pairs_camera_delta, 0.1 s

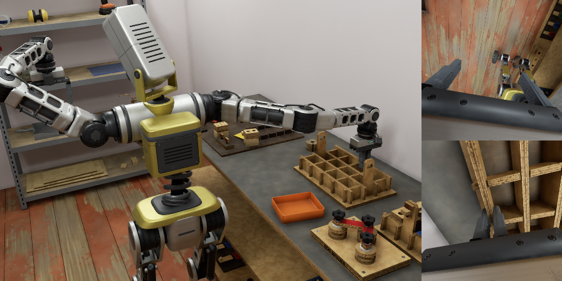R 586 94 1687, 6 92 40, -93 20 -32, 8. L -569 -136 1594, 6 91 41, 92 -21 34, 110. Base. Camera 1713, -6 -91 -41

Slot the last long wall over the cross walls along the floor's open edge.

R: position x=+1 y=+14 z=+5 rotation rx=+0.4 ry=+0.0 rz=+0.2 grip=-8 | L: position x=+0 y=+0 z=+0 | base forward=+0 left=+0 turn_left=+0.0
